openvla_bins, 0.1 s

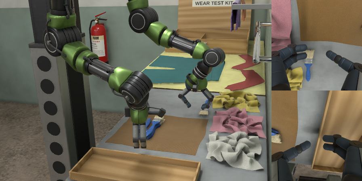R 17 177 1115, 5 94 34, -6 34 -94, 28, tips 0 -23 129, 12 22 131, -12 22 131. L 257 75 1418, 6 94 33, -94 -6 33, 44, tips 0 31 130, 12 -30 130, -12 -30 131. Base. Camera 1405, -5 -94 -34

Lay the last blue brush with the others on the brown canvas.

128 128 128 128 128 128 57 128 128 128 128 128 128 128 128 128 135 126 138 128 127 129 88 128 128 128 128 128 128 128 128 128 128 128 128
